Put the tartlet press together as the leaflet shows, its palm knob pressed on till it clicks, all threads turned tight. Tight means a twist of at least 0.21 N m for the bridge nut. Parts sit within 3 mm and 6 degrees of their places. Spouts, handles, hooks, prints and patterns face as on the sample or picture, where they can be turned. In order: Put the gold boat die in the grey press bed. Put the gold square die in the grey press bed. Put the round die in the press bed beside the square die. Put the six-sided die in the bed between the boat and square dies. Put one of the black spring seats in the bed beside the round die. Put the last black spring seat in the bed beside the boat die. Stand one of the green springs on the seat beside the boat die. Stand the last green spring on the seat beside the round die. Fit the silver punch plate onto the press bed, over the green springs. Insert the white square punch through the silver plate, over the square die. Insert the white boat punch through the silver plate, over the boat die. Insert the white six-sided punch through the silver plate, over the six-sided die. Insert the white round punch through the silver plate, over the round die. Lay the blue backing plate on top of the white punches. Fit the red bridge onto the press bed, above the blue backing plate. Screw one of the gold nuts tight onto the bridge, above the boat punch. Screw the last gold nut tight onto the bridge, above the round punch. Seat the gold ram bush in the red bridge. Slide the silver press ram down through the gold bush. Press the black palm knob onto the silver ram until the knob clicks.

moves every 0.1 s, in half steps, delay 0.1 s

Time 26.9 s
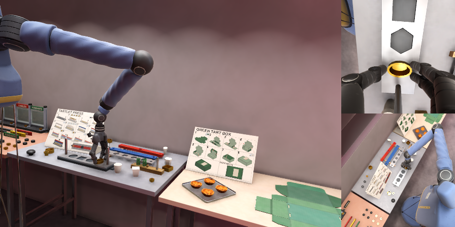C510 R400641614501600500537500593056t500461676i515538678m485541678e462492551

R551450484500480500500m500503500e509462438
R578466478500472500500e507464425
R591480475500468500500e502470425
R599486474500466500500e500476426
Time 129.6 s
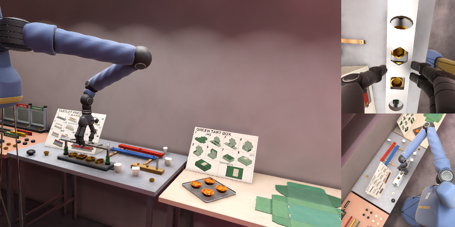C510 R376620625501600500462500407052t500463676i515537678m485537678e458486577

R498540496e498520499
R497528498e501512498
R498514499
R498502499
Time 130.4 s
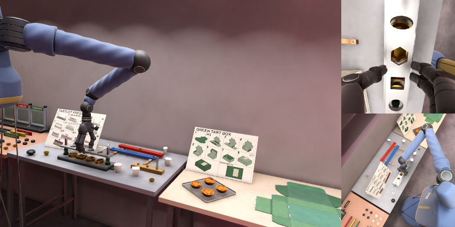C510 R376631625501600500462500407052t500463676i515537678m485537678e457490579

R498498499t500498500i500501500m500501500
R498494499t500498500i500503500m500503500
R498476499t500497500i500504500m500504500
R501454498t500495500i500505500m500506500
R514436492500496500500t500495500m500504500
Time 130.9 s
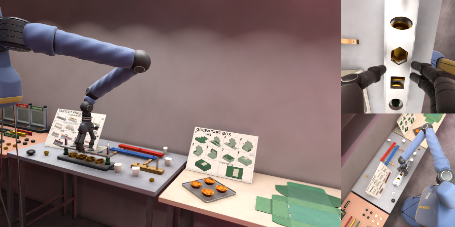C510 R376629625501600500462500407058t500460676i515540678m485540678e457490578

R530426480500492500500
R551428472500490500500e522456411
R567438465498488499500
R577448464498484499500
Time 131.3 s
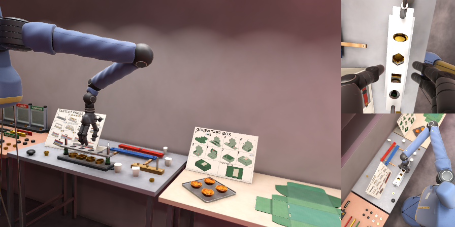C510 R383614622500600500467500406067t500455676i515544678m485544678e461481565

R581458461500484500500
R584470459500484500500
R587482458500482500500
R588494457498482499500
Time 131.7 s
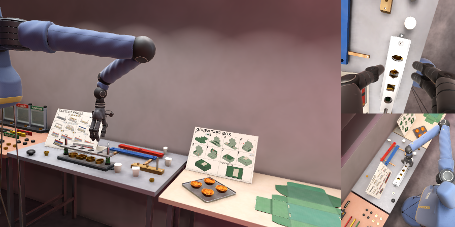C510 R399606614500600500477500403067t500455676i515544678m485544678e465477537

R588500457499484497500
R588506457501482498500
R588510457501482498500
R588514457501484498500
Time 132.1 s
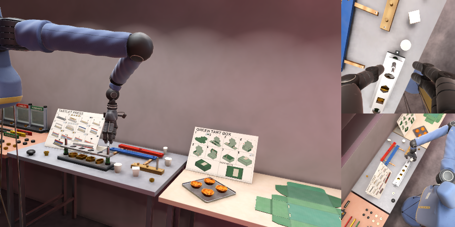C510 R422606604500600500493500400067t500455676i515544678m485544678e463477514

R587516458501484498500
R587518458501482498500e483504439
R587520458500482500500e484508449
R584526459500484500500e488502461
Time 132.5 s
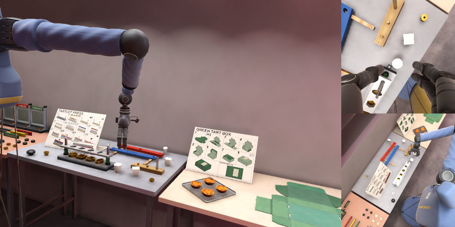C510 R442610595500600501506501400067t500455676i515544678m485544678e460477499

R576536461501486498500e492502479
R551554472499490497500
R528564484501494498500
R510556494
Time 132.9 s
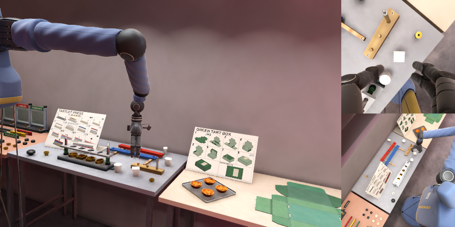C510 R459619587499600500517500401067t500455676i515544678m485544678e458477494

R499540497
R497518498
R497502498501500498500
hold
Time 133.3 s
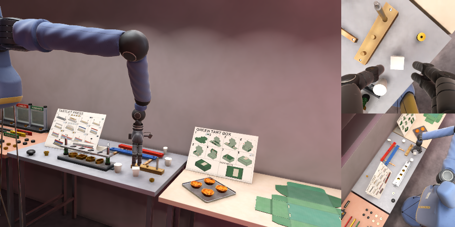C510 R460629586499600500518500402067t500455676i515544678m485544678e460477499

hold
R498512503t500504500i500496500m500496500
R499528506i500495500m500495500
R499536506t500505500
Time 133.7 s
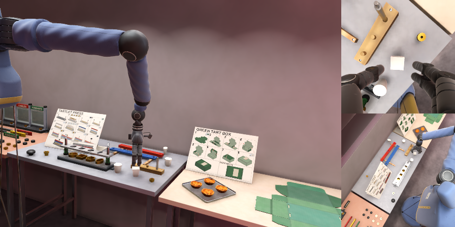C510 R460630587500600501518501402066t500455676i515544678m485544678e460478500

R499538502t500504500i500495500m500495500
R497528501t500501500i500498500m500499500
R497516498t500509499i500492499m500493499
R498506496t500503500i500497500m500498500
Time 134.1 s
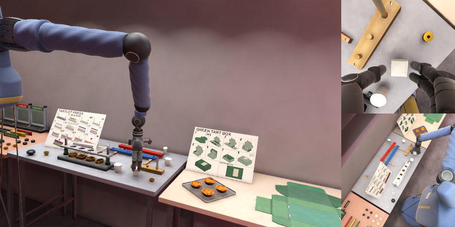C510 R461638588500600500518500402056t500460676i515538678m485538678e461479507

Rt500512498i500491499m500491499
Rt500498501i500502501m500501501
hold
hold
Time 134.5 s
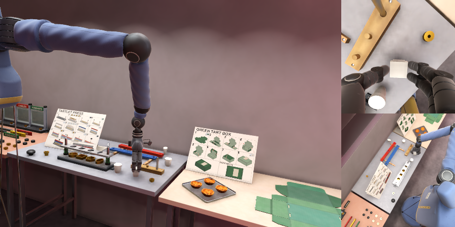C510 R461640588500600501518501402042t500468675i515532678m485533677e462479508

Rt500504500i500495500m500496500
Rt500505500
Rt500505500m500495500
Rt500505500i500494500m500495500
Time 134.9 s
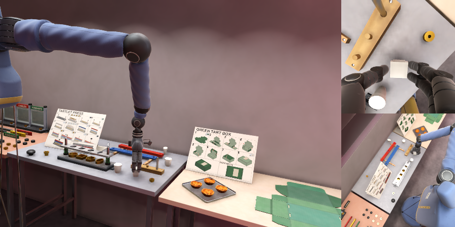C510 R461640588500600501518501402043t500467676i515532678m485533678e462479508

Rt500499500i500499500m500495500
Rt500503499i500497499m500497499
Rt500509497i500493498m500494498
Rt500516495i500490497m500491497
Rt500516495i500489497m500490497
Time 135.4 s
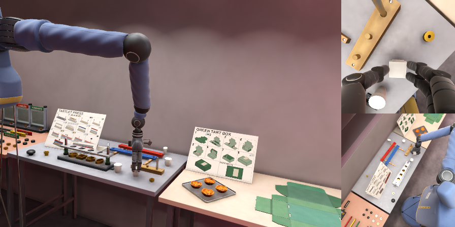C510 R461640588500600501518501402040t500468677i515529678m485530678e462479508

Rm500489497
Ri500488497
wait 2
R497474498
R497450498
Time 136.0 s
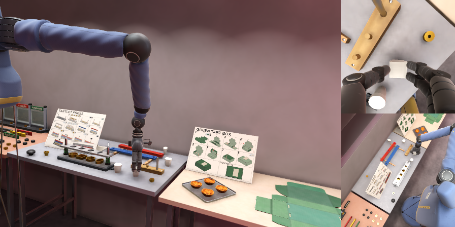C510 R461640588500600501518501402037t500470676i515529678m485529678e462479508

R497426498
R493408500
R483400506498502499500
R470402512498506499500
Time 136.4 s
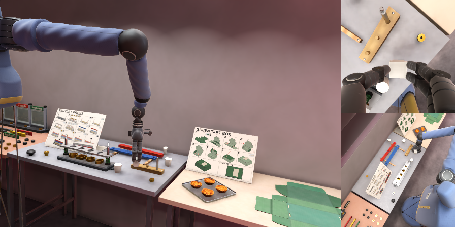C510 R460623588500600501517501402037t500470676i515529678m485529678e459477497

R453410521499508502500
R441420526499510502500
R428430532497512501500
R420440534497514501500
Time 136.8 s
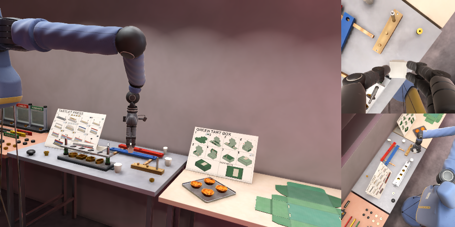C510 R449604592501600501511501401037t500470676i515529678m485529678e458475493

R412452536500516500500
R408462539500516500500
R405474539499516502500
R404482541499516502500
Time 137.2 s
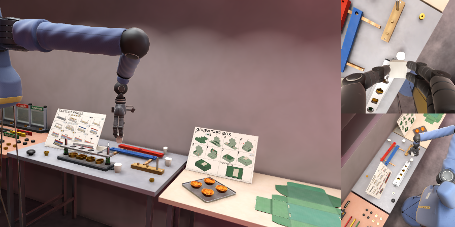C510 R433595600501600501500501400037t500470676i515529678m485529678e460475502

R405490539499518502500
R404494541499518502500e514504591
R402498540499516502500e511500599
R402500540500516500500e507498606
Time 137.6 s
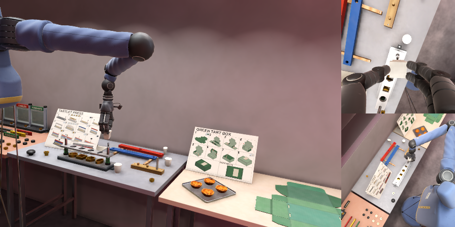C510 R410593610501600500485500401037t500470676i515529678m485529678e464476521

R403504538500518500500e502504608
R403506538500518500500e497506612
R404506537499516502500e491510611
R405508539501516503500e484508611
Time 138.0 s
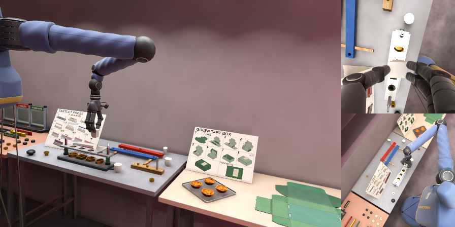C510 R389595619501600500472500404037t500470676i515529678m485529678e464477549

R408518539502516501500
R415530534500514500500
R441552521500510500500
R471566511502506501500
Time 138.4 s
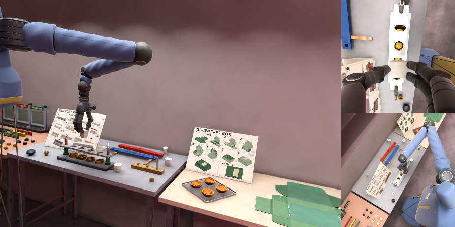C510 R370601628501600500462500408037t500470676i515529678m485529678e458480577

R490558501
R498540496
R498518496e501508491
R498504499e502496492
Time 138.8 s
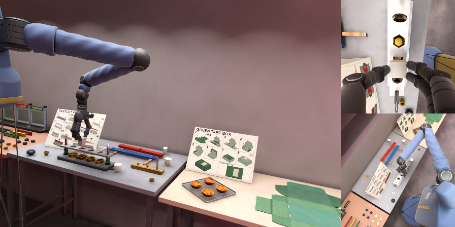C510 R368613628500600500460500408037t500470676i515529678m485529678e456488582

R498498499500500500500
R497496498
R497498498
R498508499
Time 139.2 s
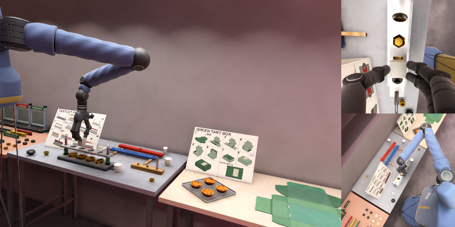C510 R368613628500600500460500408037t500470676i515529678m485529678e456487583

R499518497
R498518496
R497512498
R497508498
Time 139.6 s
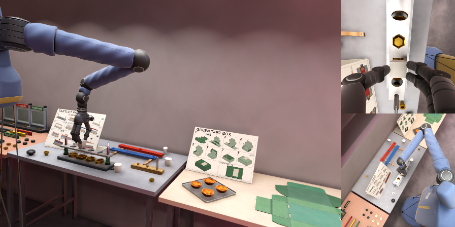C510 R368617628500600500460500408037t500470676i515529678m485529678e455489583

R497506498
R498506499
R498506499
hold
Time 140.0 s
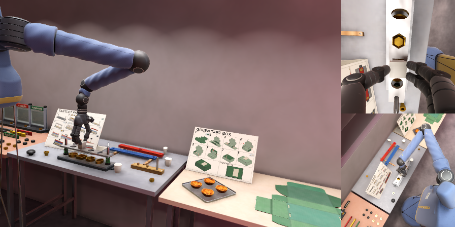C510 R368619628500600500460500408037t500470676i515529678m485529678e455491583

R497498498
hold
hold
R498510499
R498522499
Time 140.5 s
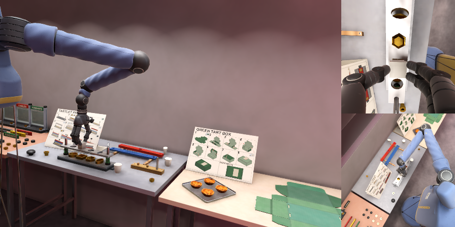C510 R368620628500600500460500408037t500470676i515529678m485529678e455491583

R497524498
R497520498
R497516498
R498510499
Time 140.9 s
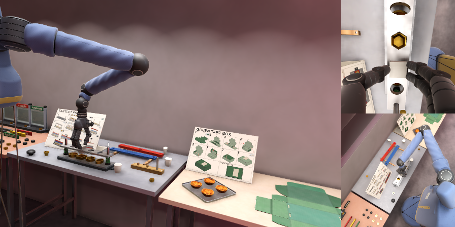C510 R368626628500600500460500408037t500470676i515529678m485529678e454494584

hold
hold
hold
R497500498t500510498i500491498m500492498
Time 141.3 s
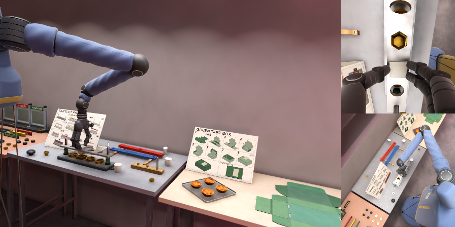C510 R368627628500600500460500408037t500470676i515529678m485529678e454495584

Rt500504499i500497499m500497499
Rt500499500i500501500m500501500
R498494499t500498500i500502500m500502500
R498474499t500497499i500504500m500504500
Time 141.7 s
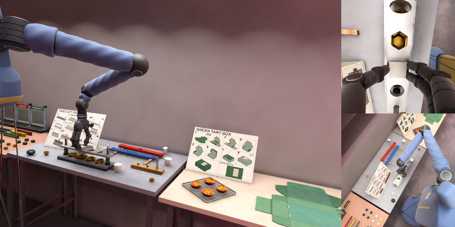C510 R368627628500600500460500408040t500468676i515529678m485530678e454495584

R502456501t500497500i500505500m500505500e510472487
R527454513500508500500t500496500i500506500
R558464527499516502500i500504500m500503500
R581480536499522502500
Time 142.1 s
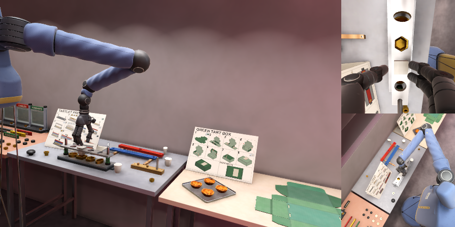C510 R373619630500600500456500410049t500464676i515535678m485535678e456490581

R592494540502526501500
R596500542503526499500
R593502543503526499500e511484462
R590502544500526500500
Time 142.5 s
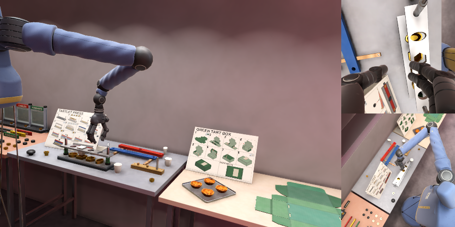C510 R393618640499600501440500420051t500463676i515536678m485536678e460486569

R593500543500526500500
R593500543503526499500
R594500541503526499500
R594500541501526498500
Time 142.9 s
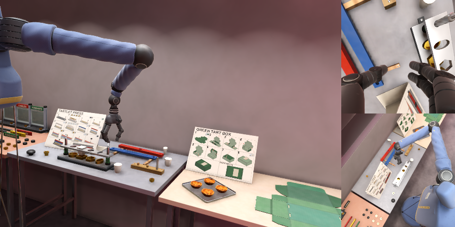C510 R415619650498600501425499433051t500463676i515536678m485536678e461484564

R593500543501526498500e500498500
R593500543503526499500e499498506
R594502541504526498500e497502512
R592502540502526497500e496502519
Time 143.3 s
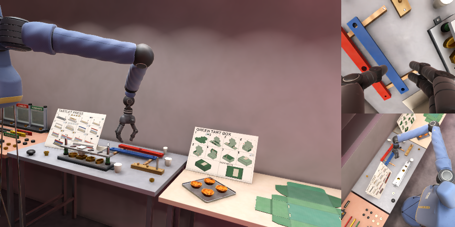C510 R436620659497600502414499450051t500463676i515536678m485536678e461484564

R593498543503526499500
R592498545503526499500
R593500543501526498500
R591500542502526497500
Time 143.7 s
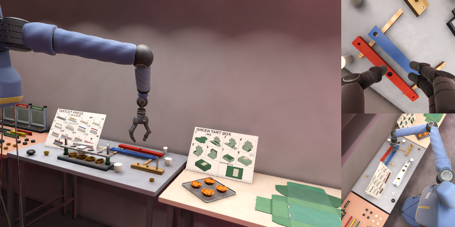C510 R455621668498600503406499466051t500463676i515536678m485536678e460484568

R591500542502526497500
R592500540502528497500
R591500542502526497500e478518561
R593500543501526498500e469518572
